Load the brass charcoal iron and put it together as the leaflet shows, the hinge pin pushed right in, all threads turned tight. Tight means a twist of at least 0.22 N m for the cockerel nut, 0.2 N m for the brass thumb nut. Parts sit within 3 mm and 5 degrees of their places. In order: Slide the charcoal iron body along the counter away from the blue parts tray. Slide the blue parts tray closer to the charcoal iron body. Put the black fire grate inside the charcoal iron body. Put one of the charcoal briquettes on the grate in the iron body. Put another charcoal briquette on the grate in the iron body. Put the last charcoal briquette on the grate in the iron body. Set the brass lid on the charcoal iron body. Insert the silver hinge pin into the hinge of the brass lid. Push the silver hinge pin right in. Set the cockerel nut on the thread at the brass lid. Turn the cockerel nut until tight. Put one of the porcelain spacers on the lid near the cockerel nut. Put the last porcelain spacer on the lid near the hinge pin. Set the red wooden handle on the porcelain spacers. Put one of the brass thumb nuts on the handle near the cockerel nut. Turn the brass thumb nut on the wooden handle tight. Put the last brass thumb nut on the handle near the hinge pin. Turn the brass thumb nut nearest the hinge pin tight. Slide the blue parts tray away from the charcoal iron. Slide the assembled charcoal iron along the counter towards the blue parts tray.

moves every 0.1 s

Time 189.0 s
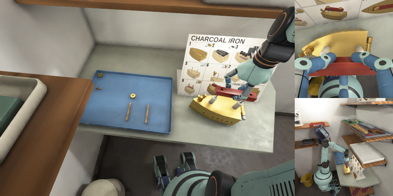C559 R586606321505600500571496430038t500474647i522511646m473515647e549505250 E493559

R500508500
Ri500501500m503499499
hold
Rt500501500i499500500m504499499
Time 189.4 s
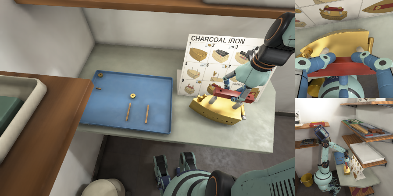C559 R586608321505600501570497429038t500474646i522512646m473515647e549505250 E493559

Ri498500499m504498499
R500501500t500502500i497500499
R500506500i498500500
R500511500t500501500i499501500
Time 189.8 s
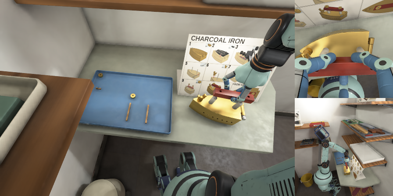C559 R586609321505600501570497429038t500475646i522511646m473515647e549506251 E493559

R500512500m503498499
R500511500
R500509500i499501500
R499507500t500500499m502499500
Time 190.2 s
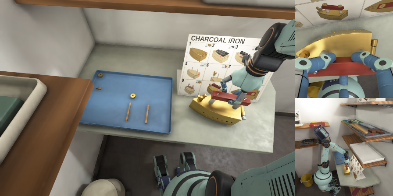C559 R586613321505600501570497429038t500475647i522512646m473515647e550506253 E493559

R499504500t500500499i500501500m501500500
R500501500t500499500i501500500m499501500
Rt500497501i503501500m497501500
Rt500494501i505503500m496502500
